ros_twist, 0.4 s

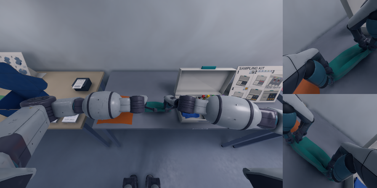R 518 -194 42, 0 0 -100, 99 15 0, 0, tips 19 47 154, 28 64 155, 5 61 154. L 519 -14 42, 0 0 -100, -99 13 0, 0, tips 22 -47 154, 30 -64 155, 6 -61 154. Base. Head 0 50. Camera 135 0 670, 64 0 -77, 0 -100 0

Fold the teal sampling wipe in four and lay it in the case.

right_twist: {linear: {x: -0.001, y: 0.000, z: 0.000}, angular: {x: 0.00, y: 0.00, z: 0.00}}
right_gripper: {position: 0.000}
right_thumb: {thumb_x: 0.000, thumb_y: 0.000, thumb_z: 0.000}
right_index: {index_x: 0.000, index_y: 0.000, index_z: 0.000}
right_middle: {middle_x: 0.000, middle_y: 0.000, middle_z: 0.000}
left_twist: {linear: {x: -0.003, y: 0.001, z: -0.001}, angular: {x: 0.00, y: 0.00, z: 0.00}}
left_gripper: {position: 0.000}
left_thumb: {thumb_x: 0.000, thumb_y: 0.000, thumb_z: 0.000}
left_index: {index_x: 0.000, index_y: 0.000, index_z: 0.000}
left_middle: {middle_x: 0.000, middle_y: 0.000, middle_z: 0.000}
cmd_vel: {linear: {x: 0.000, y: 0.000}, angular: {z: 0.000}}
head: {pan: 0.00, tilt: 0.00}
